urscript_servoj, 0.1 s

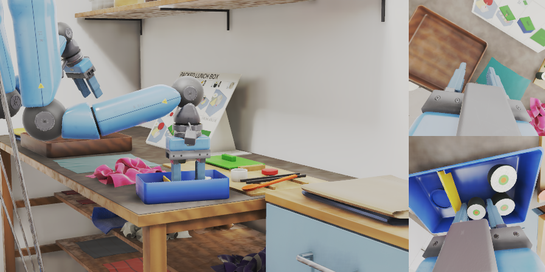R joints 22 -5 110 0 -106 -94, 380 -337 24, 0 0 -100, 95 -31 0, 44. L joints 29 5 128 7 -102 -10, 480 402 205, 51 14 -85, 26 -97 0, 50. Torso joints 677. Base. Camera -428 -1612 344, 55 82 -13, 83 -56 -1
servoj([0.3855, -0.0791, 1.9275, 0.0013, -1.8488, -1.6438]) # right
rq_move(135) # right
servoj([0.4996, 0.0884, 2.2421, 0.1258, -1.7807, -0.1763]) # left
rq_move(118) # left
set_torso([0.677])
set_base([0.000, 0.000, 0.0000])

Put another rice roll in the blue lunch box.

rq_move(137) # right
